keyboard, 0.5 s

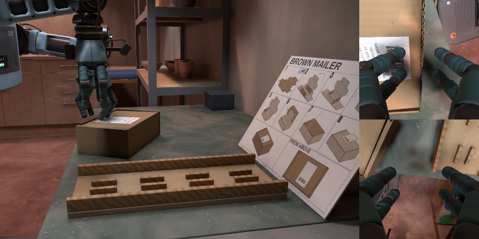R -198 130 728, 0 100 0, 33 0 -95, 61, tips 19 -39 131, 19 39 131, -19 38 131, -19 -38 131. L -249 211 938, -6 100 2, -95 -7 29, 38, tips 19 28 131, 19 -26 130, -19 -26 131, -19 28 132. Base. Camera 306, 0 24 97, 100 0 0

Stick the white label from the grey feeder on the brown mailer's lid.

R> x1 L> d4 r31 w6 z22 thumb 0 9 -1 index 0 -13 1 middle 0 -15 0 ring 0 10 -1
